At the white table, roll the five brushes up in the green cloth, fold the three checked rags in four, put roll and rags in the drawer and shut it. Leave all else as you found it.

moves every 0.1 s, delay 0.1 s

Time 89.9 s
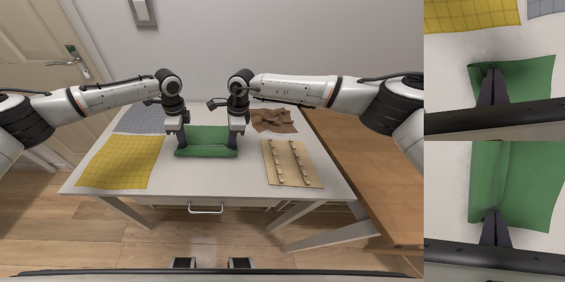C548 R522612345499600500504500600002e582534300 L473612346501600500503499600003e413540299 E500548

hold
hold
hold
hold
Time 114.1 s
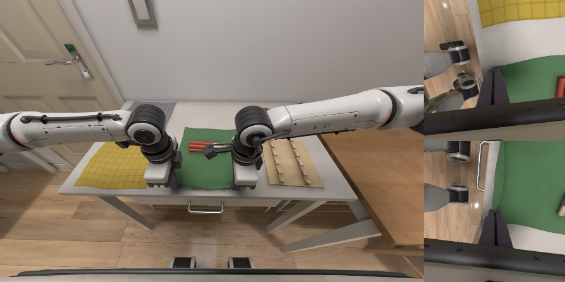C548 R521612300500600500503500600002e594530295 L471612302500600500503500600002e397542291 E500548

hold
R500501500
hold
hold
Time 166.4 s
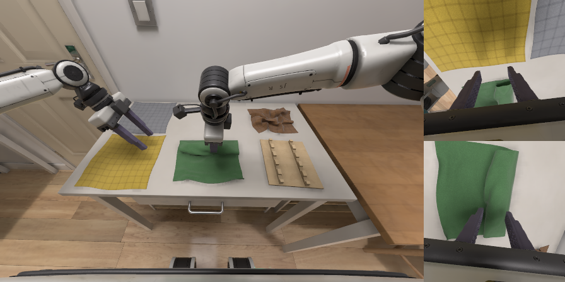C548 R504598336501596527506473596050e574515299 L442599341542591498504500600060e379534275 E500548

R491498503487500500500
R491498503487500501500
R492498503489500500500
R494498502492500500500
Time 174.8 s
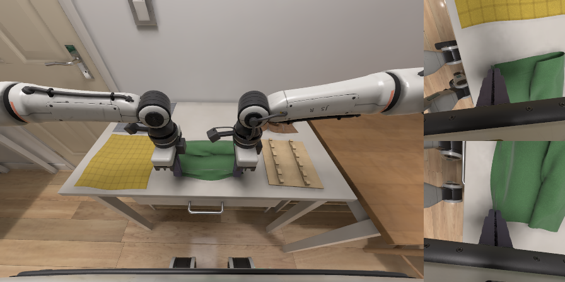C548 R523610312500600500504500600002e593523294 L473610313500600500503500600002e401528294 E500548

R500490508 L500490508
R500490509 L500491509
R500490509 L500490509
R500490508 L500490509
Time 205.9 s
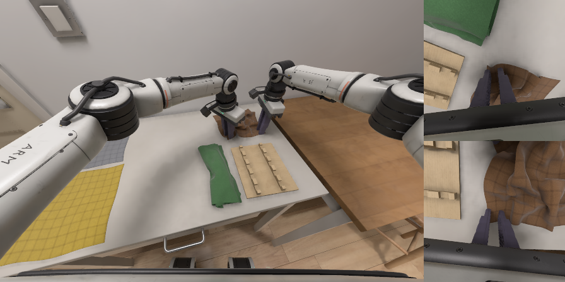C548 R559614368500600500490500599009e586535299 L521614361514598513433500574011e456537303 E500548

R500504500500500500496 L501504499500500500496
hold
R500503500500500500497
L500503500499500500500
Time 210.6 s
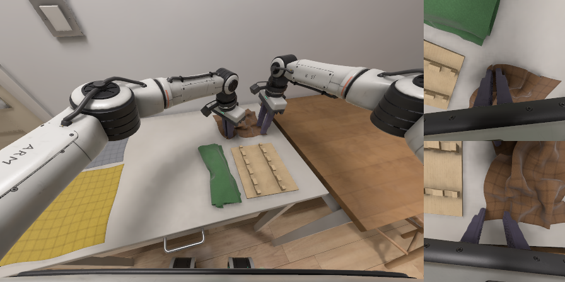C548 R558610368500600500489500599040e585533299 L521614361514598513432500574008e457537303 E500548

R500507504
R500507503
R500505502
R500503501
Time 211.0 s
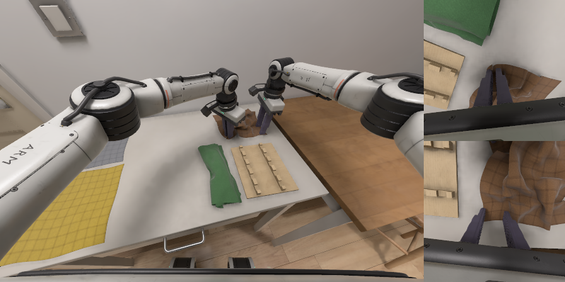C548 R559613369500600499490501599040e583535300 L521613361514598513432500574008e457537303 E500548

R500502500
hold
R501501500
hold
hold
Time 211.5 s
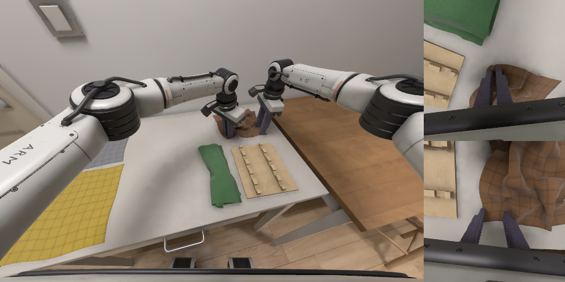C548 R559614370500600500490500599040e583535300 L521613361514598513432500574008e457537303 E500548

hold
R500502500
R500503500
R500503500
R500504500
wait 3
R500505500
hold
L500504500
hold
hold
R500505500500500500492
R500504500
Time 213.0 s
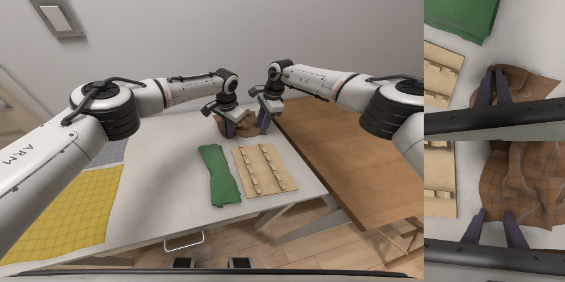C548 R559614370500600500490500599040e583536300 L521614361514598513432500574008e457537303 E500548

hold
hold
hold
R500504500500500500492
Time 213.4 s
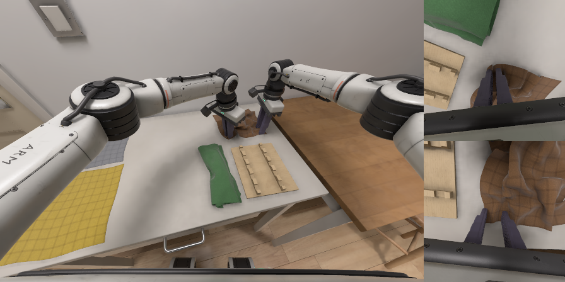C548 R559614370500600500490500599032e583535300 L521614361514598513432500574008e457537303 E500548

hold
R501504500499500500492
hold
R500505500500500500493
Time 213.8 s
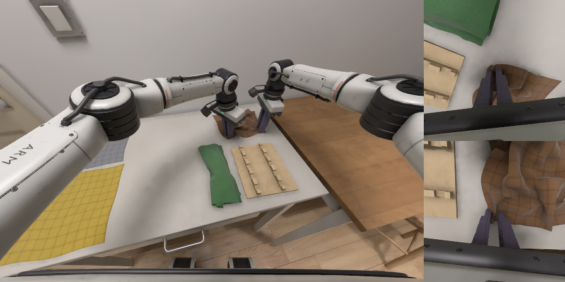C548 R559614370500600500490500599016e583536300 L521614361514598513432500574008e457537303 E500548

hold
R500504500500500499496
hold
R500504500499500500497
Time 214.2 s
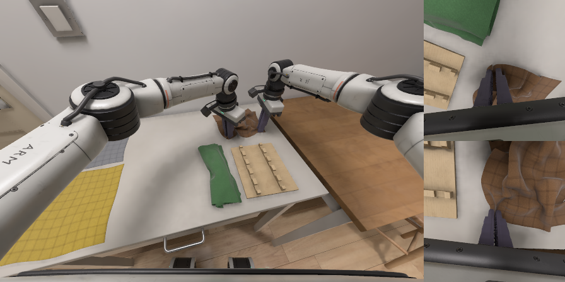C548 R559614370501600501490500599003e583535300 L521614361514598513432500574008e457537303 E500548

hold
hold
hold
R500505500
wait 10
R500504500 L500503500
R500503500
R500501500 L500500500500502500500
R500497500 L499497499499503500500
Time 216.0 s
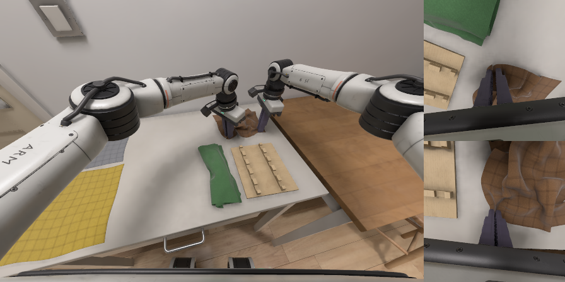C548 R559614370500600500490500599002e582535300 L521613361514598513433500574008e457537303 E500548

R500493500 L499493499499503501500
R500489500 L498490499500503501500
R500488499 L498488499500504501500
R500487499501499501500 L497488499500504501500
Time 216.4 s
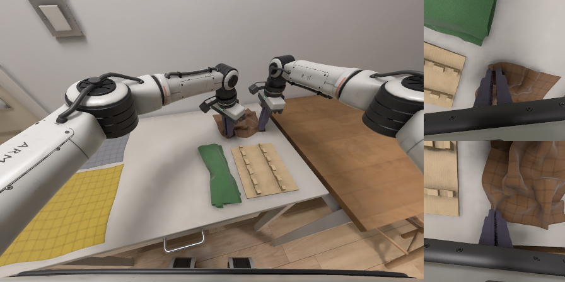C548 R559610369500600500490500599002e583534299 L521610360514598511437500577008e456536303 E500548

R500484499502499501500 L497485498500505502500
R500481499502499501500 L495481498501507502500
R499479499502498500500 L493479497502507503500
R498478499503498500500 L492478498502507503500
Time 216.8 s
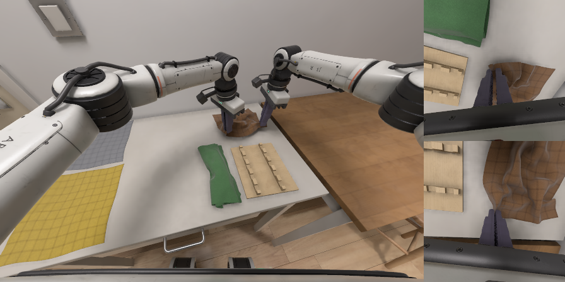C548 R558603369499600503488497599002e587530298 L519603360512599511444498583008e454532303 E500548

R499478499503498501500 L493477497501508503500
R500477499503498501500 L494478497501508503500e495483498
R499478499503498501500 L493478497502508503500e495482499
R499477499504498501500 L493477497502507503500
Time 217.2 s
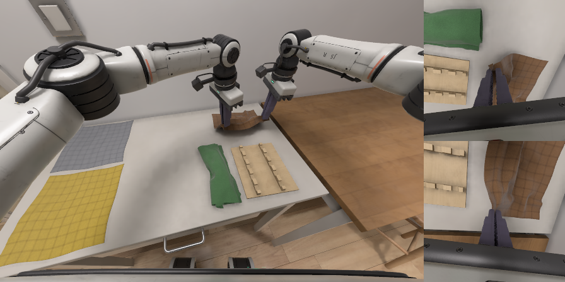C548 R558592368498600508484492598002e592523295 L515591358509599513456492589008e451523303 E500548

R499477499504499501500 L493477497502507503500
R499477499503499501500 L493477498502507504500
R499475498503499500500 L494476498501506504500
R499474498503498500500 L495474497502505503500
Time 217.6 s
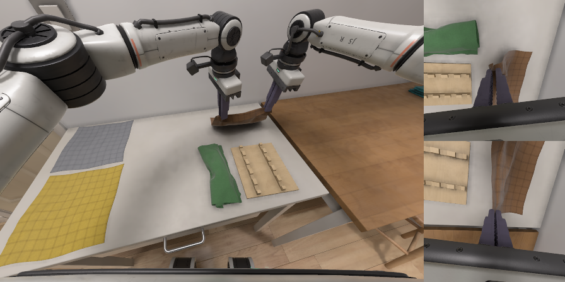C548 R558581368497599514483486598002e595519292 L512581357505599515465487593008e449518302 E500548

R499472498503499501500 L494472496502504503500
R498471497502499501500 L494471496502503503500
R498471497502499500500 L495471497502503503500
R498471497503499500500 L494471497502503504500e501482493
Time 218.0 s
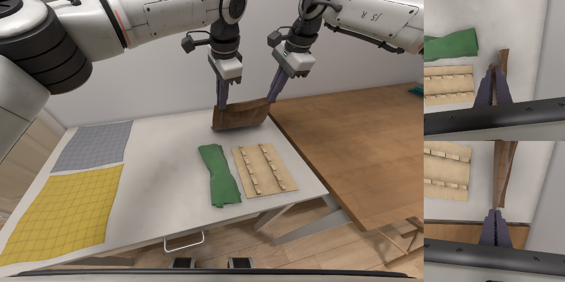C548 R557568367496598518481482597002e596513290 L510568356502598519471483594008e448511300 E500548

R498470496503499500500 L494470497502502504500e502481492
R498470497503499501500 L495470496502502504500
R498471497503499501500 L495471496502503503500
R498472497503499500500 L495472497503503503500
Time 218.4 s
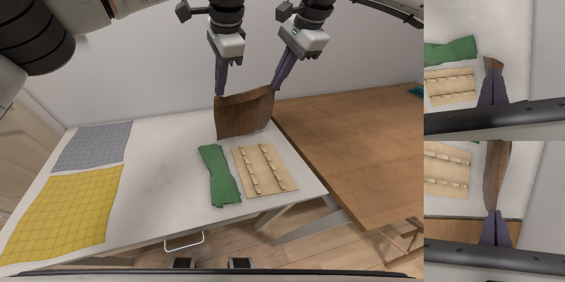C548 R556557365495598522480478595002e597509289 L508556354497598521475479595000e449505298 E500548

R499479498502500500500 L496480498502502502500
hold
R500500501
hold
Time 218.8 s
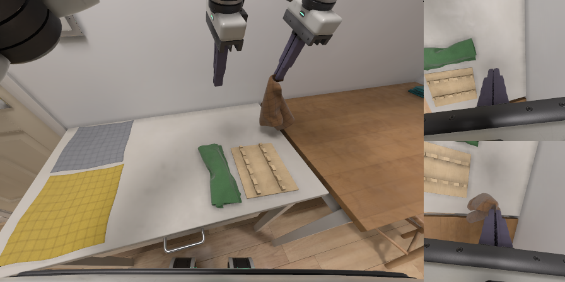C548 R556550365495597524480476595002e597506287 L507550354496597524478476595000e449501296 E500548

hold
hold
R500500500 L500500500
hold
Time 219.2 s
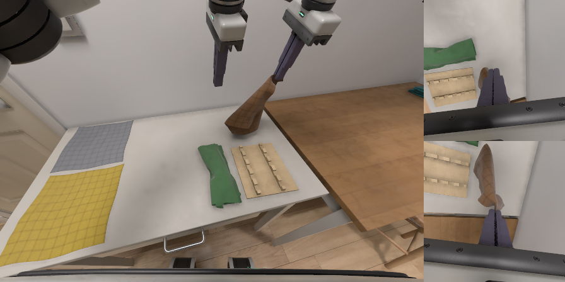C548 R556550365495597524480476595002e597506287 L507550354496597524478476595000e449501296 E500548

hold
hold
hold
hold
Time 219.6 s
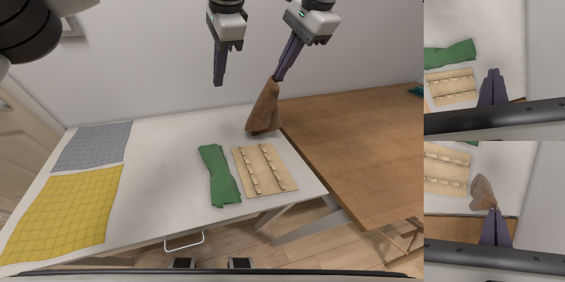C548 R556550365495597524480476595002e597506287 L507550354496597524478476595000e449501296 E500548

hold
hold
hold
hold
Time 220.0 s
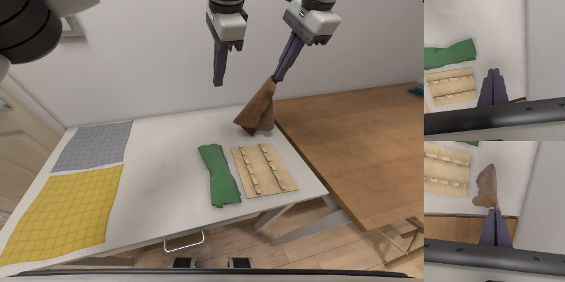C548 R556550365495597524480476595002e597506287 L507550354496597524478476595000e449501296 E500548

hold
hold
hold
hold
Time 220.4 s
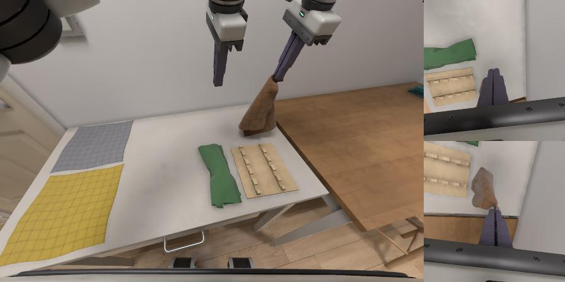C548 R556550365495597524480476595002e597506287 L507550354496597524478476595000e449501296 E500548

hold
hold
hold
hold
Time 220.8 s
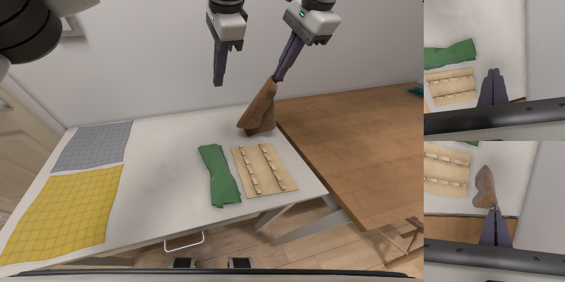C548 R556550365495597524480476595002e597506287 L507550354496597524478476595000e449501296 E500548

hold
hold
hold
hold
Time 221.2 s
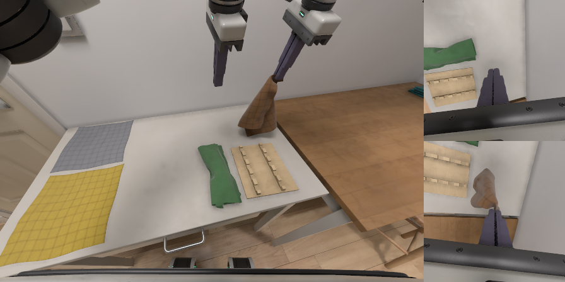C548 R556550365495597524480476595002e597506287 L507550354496597524478476595000e449501296 E500548

hold
hold
hold
hold
